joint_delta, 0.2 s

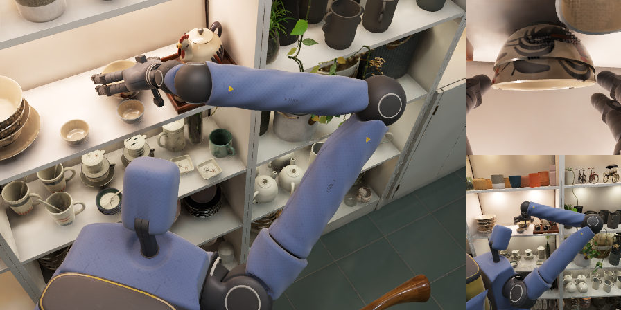R joints 131 23 -65 125 -64 5 71, 464 234 75, 41 74 -53, -85 53 9, 126, tips 0 -75 176, 15 74 178, -15 72 178. Torso joints 475. Camera -420 -329 1031, 59 17 -79, 30 -95 2

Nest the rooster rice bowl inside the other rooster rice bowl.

R507507508496496515499505t500497500i500503500m500504499
